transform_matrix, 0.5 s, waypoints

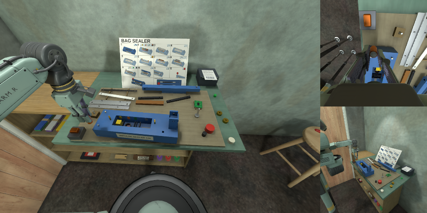R 565 286 129, 0 0 -100, 100 -6 0, 19. Base. Camera 236 -3 521, 69 -2 -73, -4 -100 0
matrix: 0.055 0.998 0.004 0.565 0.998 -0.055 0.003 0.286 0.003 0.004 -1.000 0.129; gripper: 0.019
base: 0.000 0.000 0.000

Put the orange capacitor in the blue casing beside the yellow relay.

matrix: 0.726 0.687 0.001 0.571 0.687 -0.726 0.000 0.218 0.001 0.000 -1.000 0.153; gripper: 0.014
